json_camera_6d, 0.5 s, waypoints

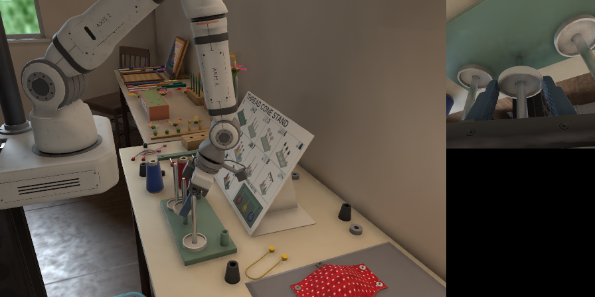R -95 143 892, -44 82 37, -1 41 -91, 57. Base. Camera 576, 1 -91 -41
{"arm": {"position": [-0.095, 0.143, 0.892], "rotation": [0.896, 0.410, 0.171, -0.013, 0.409, -0.912], "gripper": 0.057}, "base": [0.000, 0.000, 0.000]}

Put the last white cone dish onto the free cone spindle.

{"arm": {"position": [-0.095, 0.181, 0.909], "rotation": [0.898, 0.406, 0.170, -0.012, 0.409, -0.912], "gripper": 0.052}, "base": [0.000, 0.000, 0.000]}
